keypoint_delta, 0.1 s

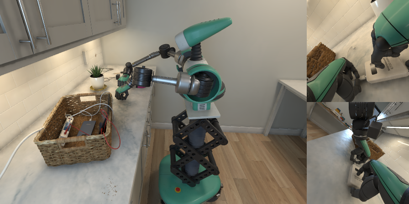R -221 554 1219, -10 94 -32, -20 -33 -92, 25, tips 15 19 124, 15 75 125, 6 43 74, -10 40 66, -22 39 59. L -230 574 1107, -9 100 -4, 97 9 21, 0, tips 14 -38 107, 19 -50 108, 6 -44 67, -10 -42 60, -22 -40 54. Base. Camera 1494, 0 47 88, 100 -1 0

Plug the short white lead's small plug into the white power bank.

R499509498501500501503505509t500500500i501494500m500500500r500501500l500500500 L498501498501500500501500500t504495497i501505496m500500500r500500500l500500500 B500500500
